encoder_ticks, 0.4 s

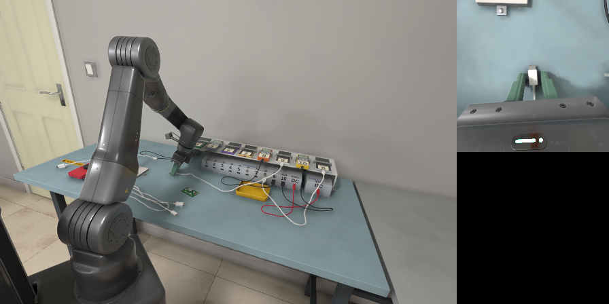R joints -40 37 87 27 59 -106, 401 324 16, -26 29 -92, 75 66 -1, 29. Torso joints 339. Base. Camera 44 -508 505, 57 72 -40, 80 -60 5
1593,2472,3042,2354,2722,839,29,339,0,0,2048

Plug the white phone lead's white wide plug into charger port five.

1594,2463,3038,2351,2733,846,0,339,0,0,2048
